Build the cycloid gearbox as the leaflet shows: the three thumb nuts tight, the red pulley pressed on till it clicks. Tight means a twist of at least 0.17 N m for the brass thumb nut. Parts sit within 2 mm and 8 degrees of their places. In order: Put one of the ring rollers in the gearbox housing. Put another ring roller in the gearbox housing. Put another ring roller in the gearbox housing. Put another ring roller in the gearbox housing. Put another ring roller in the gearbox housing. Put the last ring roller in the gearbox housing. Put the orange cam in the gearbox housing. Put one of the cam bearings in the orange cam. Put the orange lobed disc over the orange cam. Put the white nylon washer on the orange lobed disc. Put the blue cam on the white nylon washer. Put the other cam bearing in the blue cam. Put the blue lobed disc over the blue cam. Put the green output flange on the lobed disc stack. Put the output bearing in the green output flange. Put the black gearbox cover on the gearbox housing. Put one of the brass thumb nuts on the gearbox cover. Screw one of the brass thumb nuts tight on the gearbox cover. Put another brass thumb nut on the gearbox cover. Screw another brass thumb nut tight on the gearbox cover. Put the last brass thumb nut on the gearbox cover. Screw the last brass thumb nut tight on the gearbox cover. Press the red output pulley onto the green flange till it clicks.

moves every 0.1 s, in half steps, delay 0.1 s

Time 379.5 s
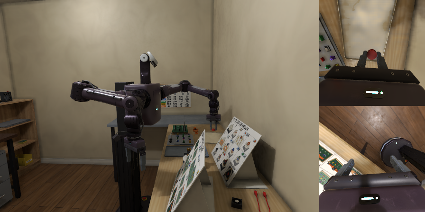C509 R469600461500600500436500577110e402513487 L608611630501600500594500465029e556520678

L437490398e525482455
L435492399e527488449
L435490399e526474437
L435490399e526474430
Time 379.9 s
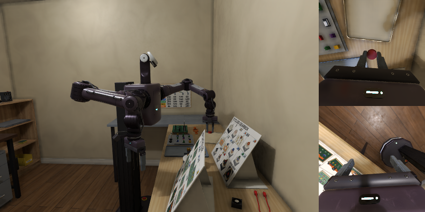C509 R469601461500600500436500577110e402513487 L594609607500600500594500465029e561516669

L435490399e526486425
L435492399e524492419
L437490400e516478408
L437490400e509476403
